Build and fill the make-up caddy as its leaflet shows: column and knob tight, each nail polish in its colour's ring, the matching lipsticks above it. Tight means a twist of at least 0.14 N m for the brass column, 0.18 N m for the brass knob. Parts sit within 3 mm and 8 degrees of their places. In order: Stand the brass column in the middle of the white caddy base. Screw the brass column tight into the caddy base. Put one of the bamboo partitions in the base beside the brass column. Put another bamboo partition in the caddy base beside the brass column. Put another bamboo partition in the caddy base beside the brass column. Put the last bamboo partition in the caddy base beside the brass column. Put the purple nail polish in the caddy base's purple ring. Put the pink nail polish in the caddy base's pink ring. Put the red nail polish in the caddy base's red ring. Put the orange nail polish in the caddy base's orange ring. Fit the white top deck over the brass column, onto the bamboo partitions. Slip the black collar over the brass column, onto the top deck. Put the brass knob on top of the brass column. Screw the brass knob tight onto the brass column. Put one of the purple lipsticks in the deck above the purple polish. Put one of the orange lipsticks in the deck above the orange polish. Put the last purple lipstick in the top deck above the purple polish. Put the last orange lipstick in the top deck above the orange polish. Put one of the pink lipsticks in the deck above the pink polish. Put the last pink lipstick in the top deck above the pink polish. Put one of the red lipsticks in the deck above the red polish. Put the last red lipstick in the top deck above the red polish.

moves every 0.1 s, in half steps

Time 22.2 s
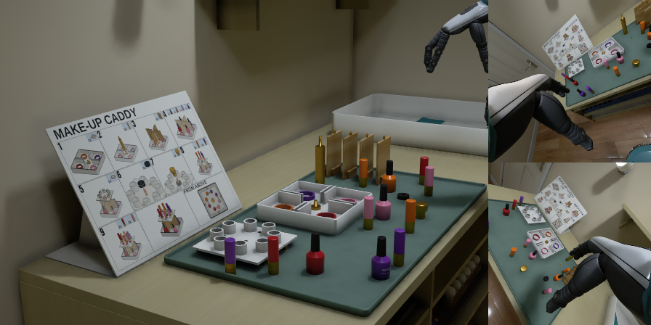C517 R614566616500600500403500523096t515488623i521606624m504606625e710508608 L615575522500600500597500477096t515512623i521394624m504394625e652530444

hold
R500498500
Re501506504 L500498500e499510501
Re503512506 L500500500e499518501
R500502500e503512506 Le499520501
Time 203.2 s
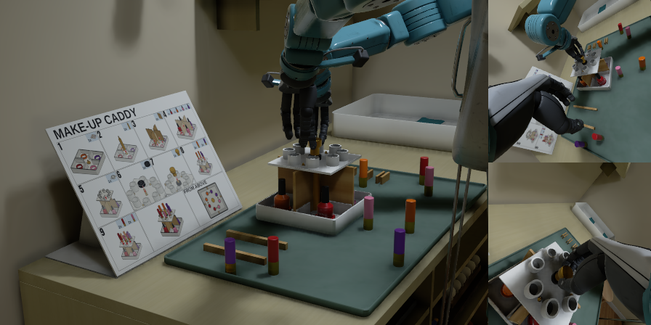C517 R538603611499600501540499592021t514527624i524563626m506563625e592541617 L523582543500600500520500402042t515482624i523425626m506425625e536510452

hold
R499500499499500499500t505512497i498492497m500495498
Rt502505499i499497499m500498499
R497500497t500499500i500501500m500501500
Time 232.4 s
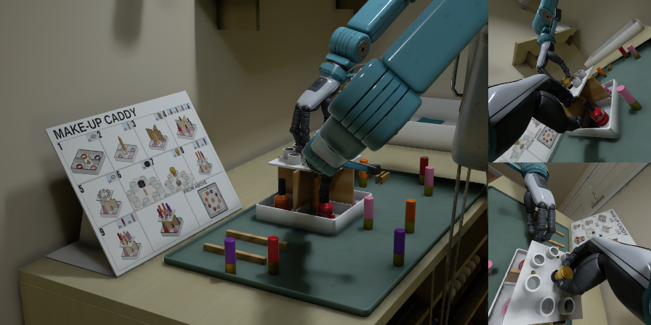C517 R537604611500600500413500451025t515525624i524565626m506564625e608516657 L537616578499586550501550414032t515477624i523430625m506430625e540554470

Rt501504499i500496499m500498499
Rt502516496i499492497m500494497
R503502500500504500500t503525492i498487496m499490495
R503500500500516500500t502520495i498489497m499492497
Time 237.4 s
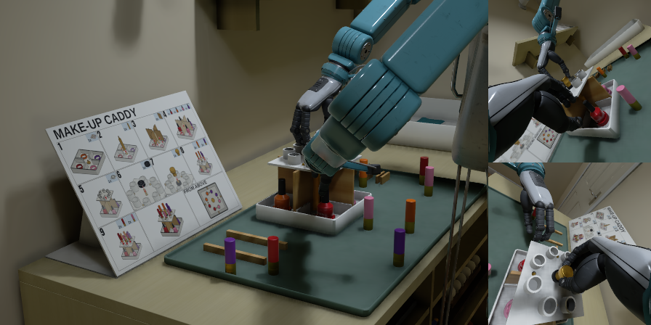C517 R538604611500600500409500458021t513529624i524564626m506565625e609518658 L537616578499586550501550414032t515477624i524430626m506430625e540554469

R500500500500542500500i498485495
R500500500500550500500t507529489
R499500501501554501500e507538496
R497500503501554501500t511529489m498486494
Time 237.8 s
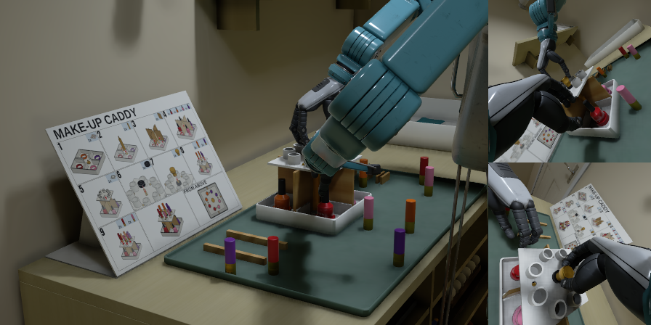C517 R538604610500600500400500493020t508529624i525562625m507566625e612526659 L537615578499586550501550414032t515477624i524430625m506430625e540554469

R498500504500546500500
R498500504500534500500t513529489
R498500504500520500500
Rt515529489
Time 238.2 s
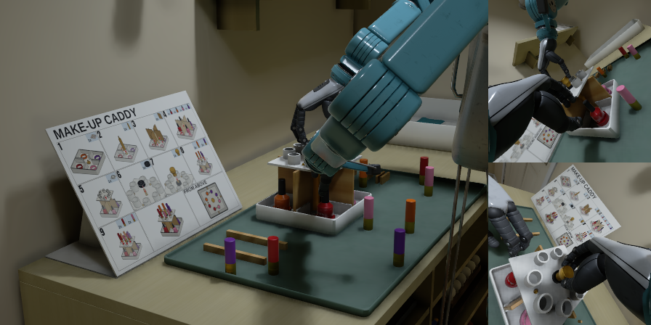C517 R538604610500600500401500513019t508530624i526562625m505565625e611531657 L537615578499586550501550414032t515477624i524429625m506430625e540554470

hold
hold
Rt516529489i496486495
hold
Rt517530489 Li501499500
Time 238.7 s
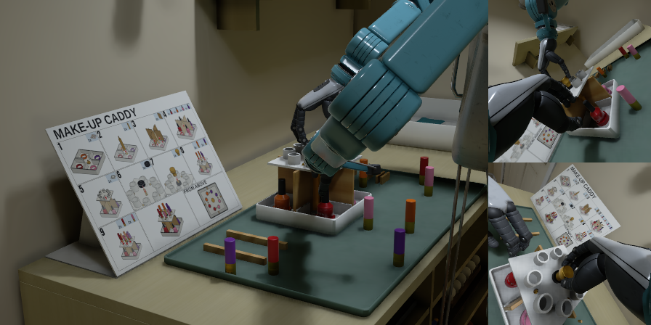C517 R538604610500600500401500513019t508530624i526562625m505565625e611531657 L537615578499586550501550414032t515477624i524430625m506430625e540554469

hold
Rt513523492i497489496m500490496
Rt505508498i499496499m500497499
R499500501500500500500t499500500i500501500m500501500
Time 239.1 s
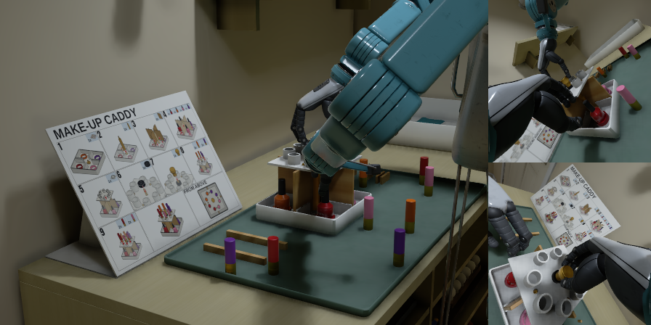C517 R538604611500600500401500513020t509529624i526563625m506565625e611531657 L537615578499586550501550414032t515477624i524430625m506430625e540554470

Rt500499500i500501500m500502500
Rt500499500i500502500m500502500
Rt501499500i500502500m500503500
R500500500500498500500t502494500i500506500m500506500 Li500498500
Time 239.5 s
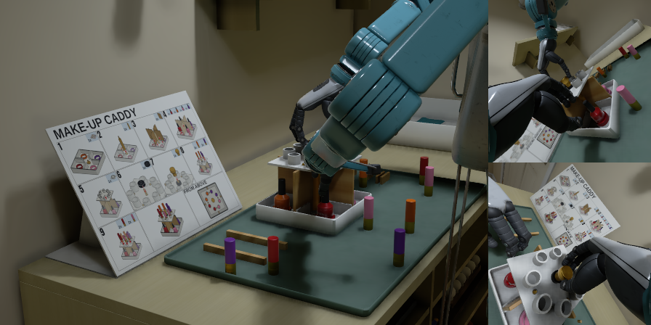C517 R537604611500600500401500513026t508526624i526566625m506568625e611531657 L537616578499586550501550414032t515477624i524430625m506430625e540554470

Rt505492500i499508500m500507500
R501500499500494500500t506494500i498506500m501504501
R501500499500478500500t504498500 Li500498501
R500500500501458499500t502501500e502472511
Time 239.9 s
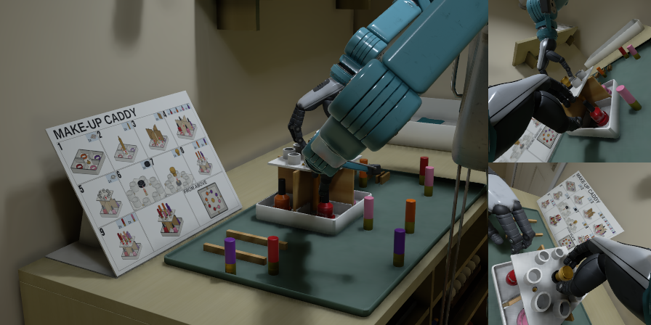C517 R538604611500600500400500501038t514520624i524572625m506573626e612530657 L537616578499586550501550414032t515477624i524430625m506430625e540554470

R501502501501440499500t501502500m500499500
R501502501499430499500
R499500501497436500500e479438495
R497496500499452501500e475448488
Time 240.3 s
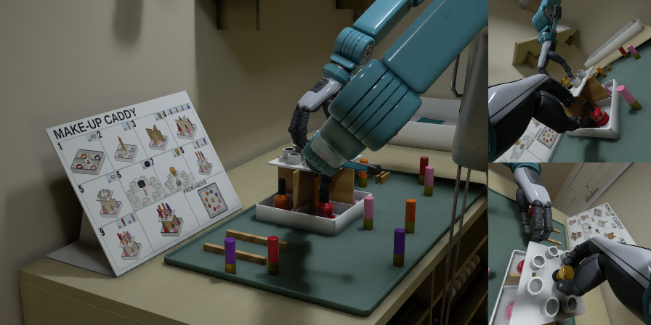C517 R538604611500600500410500456036t514521624i524572625m506572626e609519658 L537616578499586550501550414032t515477624i524430626m506430625e540554469

R497496500500474500500
R499498501500492500500
hold
hold
Rt501502500i500497500m500497500
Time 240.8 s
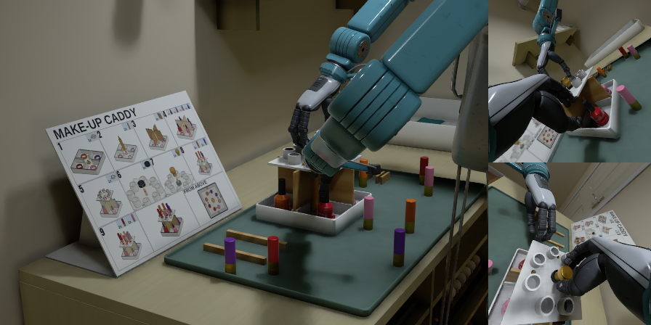C517 R537604611500600500414500450036t515521624i524572625m506572626e608516657 L537616578499586550501550414032t515477624i524430626m506430625e540555469

Rt501505500i500495500m500494500
Ri500495500
R501500501500502500500t500504500i500495500m500494500
Rt500499500i500495500m500494500 Li500498500
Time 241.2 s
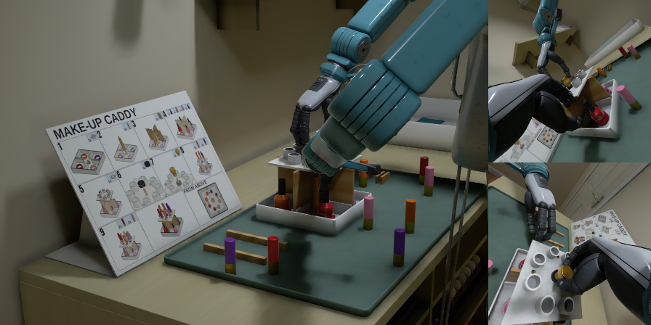C517 R537604611500600500413500450026t515525624i524567625m506566626e608516657 L537616578499586550501550414032t515477624i524430626m506430625e540555469

Ri500495500m500494500
Rt500505499i499497499m500497498
R501502499500502500500t501517496i498493497m500493496
Rt502527492i498488496m499489494 Li500499500
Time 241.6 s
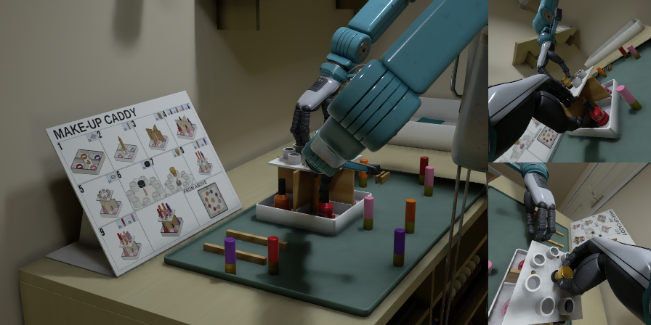C517 R537604611500600500413500451022t515527624i524564625m506564625e608516657 L537616578499586550501550414032t515477624i524429625m506430625e540555469

R503500500500504500500t503528490i498487495m499487494
R503500500500514500500i498486495m499486494
R500500500500528500500
R500500500500542500500i498486496
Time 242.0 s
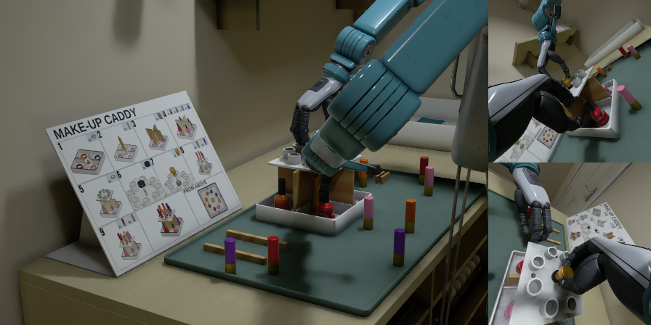C517 R538604611500600500407500464021t512528624i524564625m506564625e610520659 L537616578499586550501550414032t515477624i523429625m506430625e540555469

R501500501500550500500 Li501499500
R500500503500554500500
R500500503500554500500t510526491m500485494e499530490
R500500503501546501500
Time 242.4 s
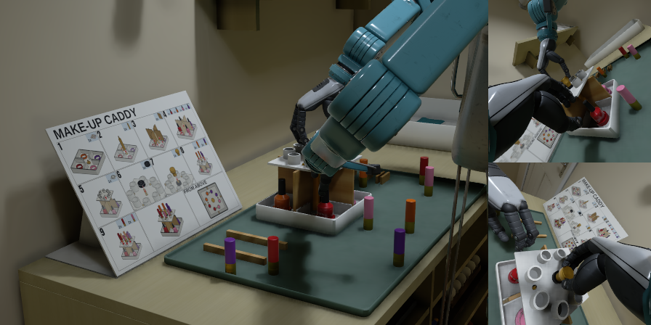C517 R537604610500600500400500497019t507529623i525561625m506564625e612528658 L537616578499586550501550414032t515477624i524430625m506430625e540554469

R501500504501534501500t514526491i497489496m499484493
R501500504500520500500 Li500499500
Rt516527491
hold
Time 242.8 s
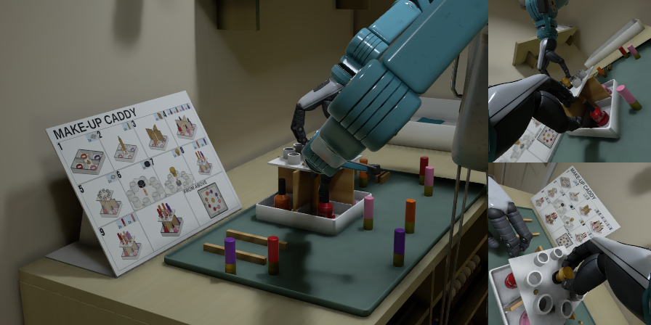C517 R537604610499600500401499513019t507529623i525561625m507565625e611531657 L537616578499586550501550414032t515477624i524430625m506430625e540554469

R501500504501502499500t518527490
hold
hold
Rt510514497i498494498m499491497 L496500496
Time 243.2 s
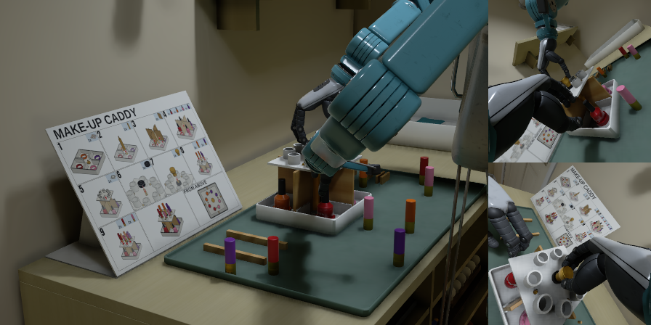C517 R537604610499600500401499513019t508529623i525562625m507564625e611531657 L537615578499586550501550414032t515477624i524430625m506430625e540554470

R501498504t499500500i500499500m500499500 L495498488
Rt499499500i500501500m500501500 L503486483496502501500i500500501
Rt499499500i500501500m500502500 L521474475489506502500i500501500
Rt500499500i500501500m500502500 L550482451476512506500
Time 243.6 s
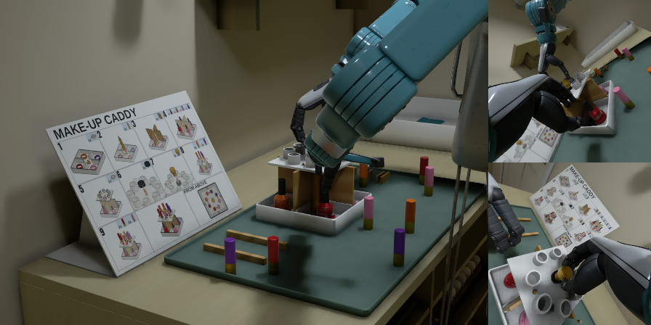C517 R537603611499600500401499514024t507527624i525564625m506566626e611531657 L539612573499589545498545411032t515477624i524429626m506430625e538550467

Rt500498500i499502500m500503500 L576500424464516506500
Rt503494500i499507500m500506500 L588514410459518506500
R501496499t505495500i499509499 L590524406457520504500
R500486497t506496501i499507500 L588530410459520503500
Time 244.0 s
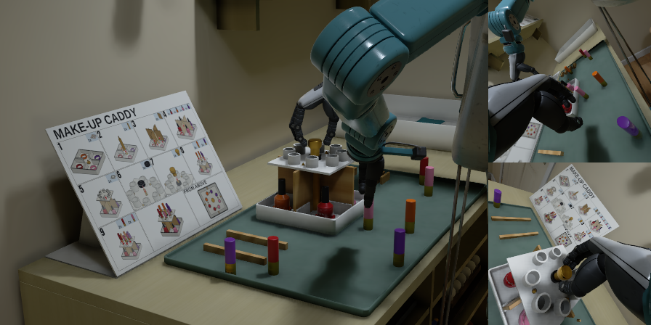C517 R538603611500600500401500514035t511522624i524572625m506572626e611530657 L558616553499599517484517403032t515477624i524430625m506430625e534537463

R503472497500498500500i499502500 L580534418462518503500
R522454485500490500500t503500500 L554532444473514500500
R544446471500478500500m500500499e515462522 L531528471485508498500
R567484454499466499500t501500500e522482521 L513518491
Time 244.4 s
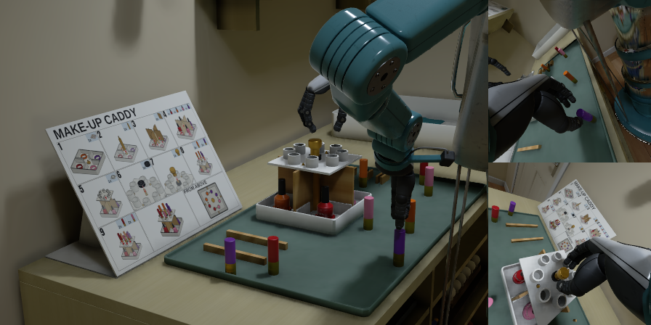C517 R544593606499600500400499502036t514522624i524572625m506572625e613525660 L569622542500600500476500403032t515477624i524430625m506430625e534538463

R584534444500458497500e525514515
R594560437501454499500e525536509
R594566437500454500500e524540505
R593566438499454499500e521542499
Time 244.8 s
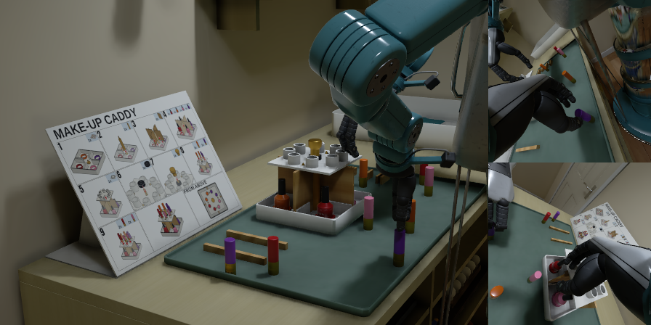C517 R564606594499600501405500469036t515521624i524572625m506572625e618531662 L569623542500600500476500403032t515477624i524430625m506430625e533538464

R591566440499456499500e517542495
R584566444499460499500
R573564452499464499500
R548552469500476500500
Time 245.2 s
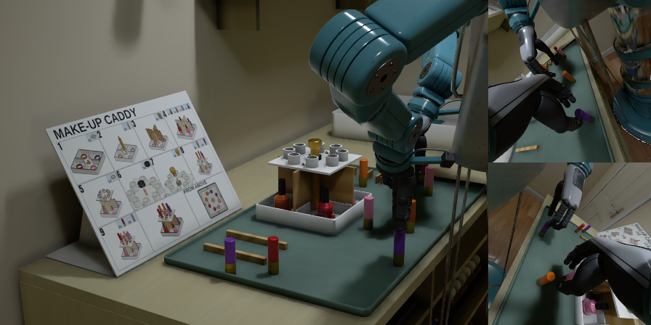C517 R581620583500600500418500443036t515521624i524572625m506572625e622540660 L569623542500600500476500403032t515477624i524430625m506430625e533538464

R523534484500488500500
R507516496
hold
hold
R500500500
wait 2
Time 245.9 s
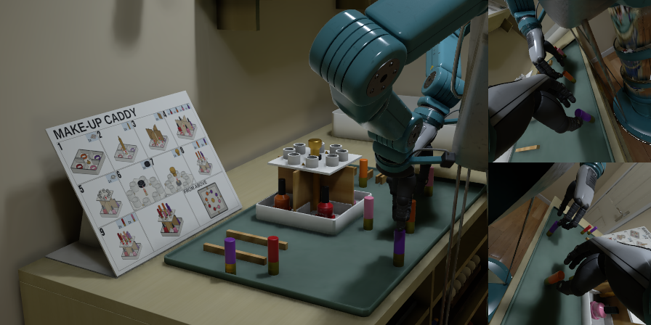C517 R583623582500600500419500441036t515521624i524572625m506572625e623544659 L569623542500600500476500403032t515477624i524430625m506430625e533538464

L499516499t500496500i500504500m500505500
L499532499
L499532501t500496500i500504500m500505500
L499522501t500496500i500504500m500505500
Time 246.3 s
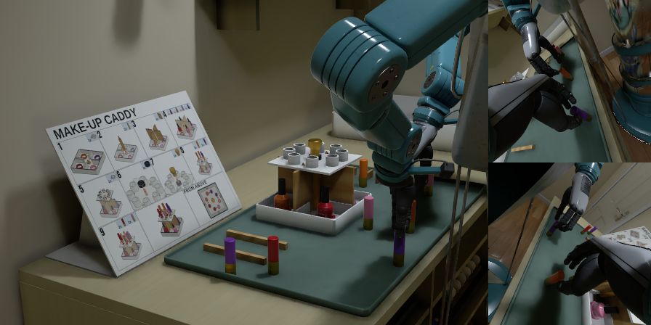C517 R583623582500600500419500441036t515521624i524572625m506572625e623544659 L569628542500600500476500403024t515473624i524434625m506434625e534541465

L500512500i500504500m500505500
Lt500497500i500504500m500505500
Lt500496500i500505500m500505500
Li500505500m500505500
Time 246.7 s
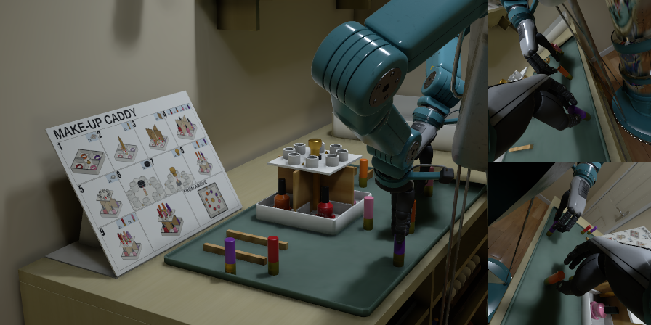C517 R583623582500600500419500441036t515521624i524572625m506572625e623544659 L569629542500600500476500403016t516470624i524438625m506440626e534542465

Lt499501500i500505500m500501499
L500500500t499499500i500501500m500502499
Lt500494498i499501499m500503498
Li499500499m500503499
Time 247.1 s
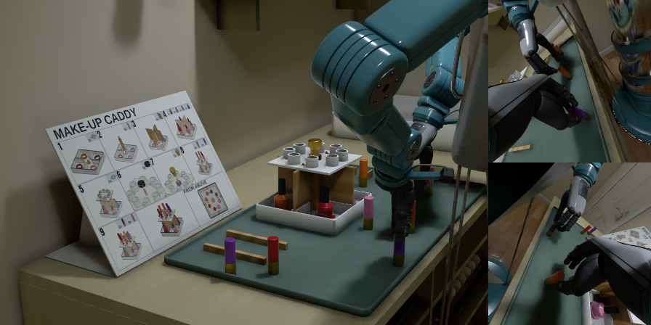C517 R583623582500600500419500441036t515521624i524572625m506572625e623544659 L569629542500600500476500403014t515471625i524441625m506441625e534542465

R500498503t501502500i500498500m500498500 L500498500t501494499
R499484520500504500500t501504500i500499500m500499500 L500486500
R500468544500508500500t500502500i500499500m500499500 L498468504i500502500
R499444575500516500500t500503500i500499500m500499500e539438548 L488438525500498500500
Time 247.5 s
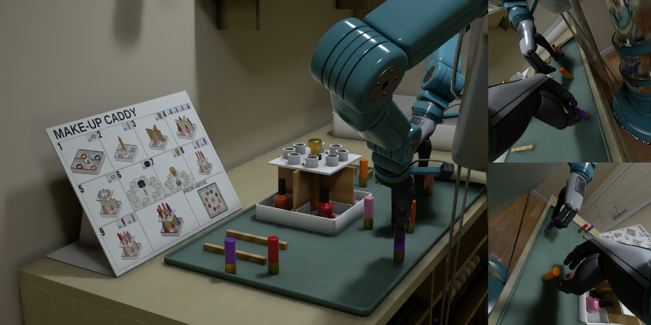C517 R583620586500600500418500443033t515524624i524571625m506571625e625540663 L568626543500600500476500403014t516469625i524440625m506441625e534540464

R499426599500522500500t500505499i500497500m500498500e557416559 L477412549500496500500
R500416612500524500500t500499500i500499500m500499500e571406556 L469404570500496500500
R500414615500524500500t500498500 L466408581500496500500
R500414615500524500500 L461412585500496500500
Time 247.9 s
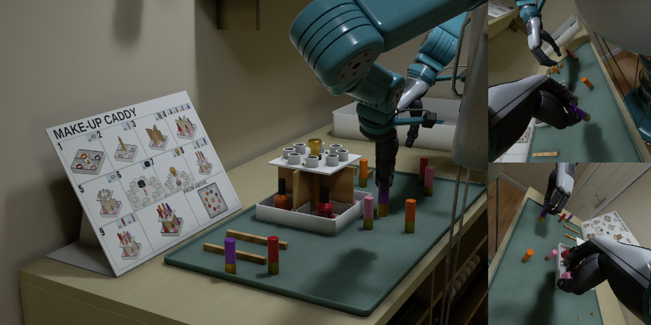C517 R582602609499600500409499458030t515524624i524570625m506570625e640521674 L562606556500600500479500402014t516469625i524440626m506441626e527532472

R499414613500524497500e594420522 L458412588500494500500e462456571
R499414613500524497500e599440512 L458418590500494500500e466452578
R499418608500522500500e593452504 L457424595500494500500
R500436585500518500500e567470498 L455436602500494500500
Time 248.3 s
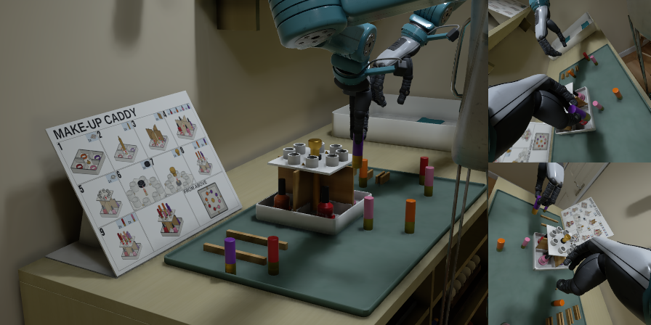C517 R582584633499600500403499475032t515523624i524570625m506570625e661507678 L553589576500600500483500401014t516469625i524440626m506441626e519522488

R499458558501512499500e544490497 L451448609501492501500t500494498
R499478528501506499500e523502498 L446462613501492501500i499503499
L446476615500492500500
R500500500 L447492617500492500500
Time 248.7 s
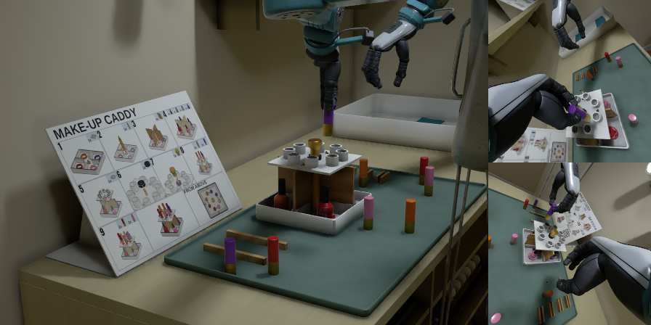C517 R582578641500600500402500480032t515523624i524570625m506570625e667506677 L541580600500600499489499401013t516469624i524440625m506441626e517517508

L449506613501494501500
L455528596503494500500
L465548574503494500500
L477546540
